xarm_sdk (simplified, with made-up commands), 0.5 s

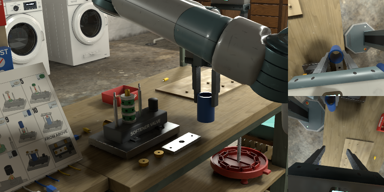R 505 -287 239, 0 0 -100, 100 -1 0, 90. L 444 -56 102, 0 -1 -100, -100 1 0, 55. Base. Camera -237 949 538, 65 -69 -32, -74 -68 -4
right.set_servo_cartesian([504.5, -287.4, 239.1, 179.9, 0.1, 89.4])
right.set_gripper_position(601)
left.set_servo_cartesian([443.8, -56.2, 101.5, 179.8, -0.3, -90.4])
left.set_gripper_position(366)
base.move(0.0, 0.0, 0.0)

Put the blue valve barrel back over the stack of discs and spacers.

right.set_servo_cartesian([504.5, -286.9, 239.4, 180.0, 0.1, 89.4])
left.set_servo_cartesian([491.2, 16.4, 211.7, 179.8, -0.5, -90.4])
left.set_gripper_position(299)
base.move(0.1, 0.1, 0.0)
